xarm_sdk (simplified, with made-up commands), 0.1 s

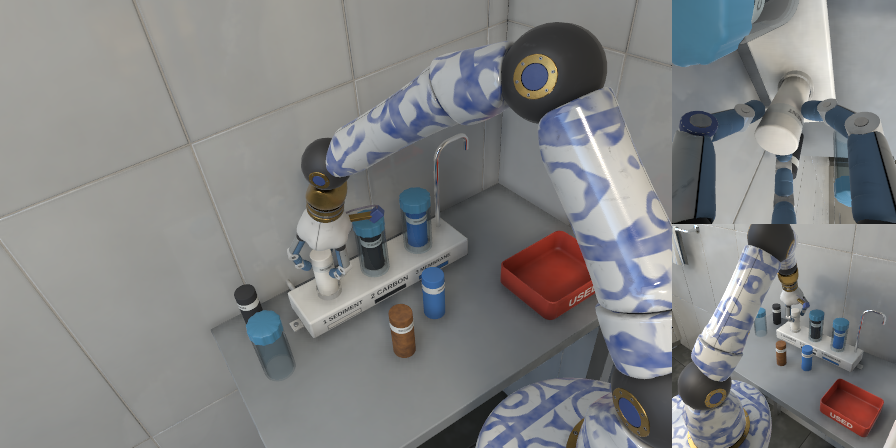R 590 137 127, 28 6 -96, -66 74 -15, 41, tips 0 -29 147, 24 14 147, -25 14 147. Base. Camera -49 367 756, 72 -30 -63, -50 -85 -15
arm.set_servo_cartesian([590.2, 137.3, 127.5, -171.1, 14.3, -136.0])
arm.set_gripper_position(246)
arm.move_thumb(0.0, -29.4, 146.7)
arm.move_index(24.0, 13.6, 146.6)
arm.move_middle(-24.9, 14.2, 146.5)
base.move(0.0, 0.0, 0.0)

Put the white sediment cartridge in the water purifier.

arm.set_gripper_position(279)
arm.move_thumb(0.0, -32.4, 146.6)
arm.move_index(27.5, 15.9, 146.6)
arm.move_middle(-26.6, 15.1, 146.5)
base.move(0.1, 0.0, 0.0)
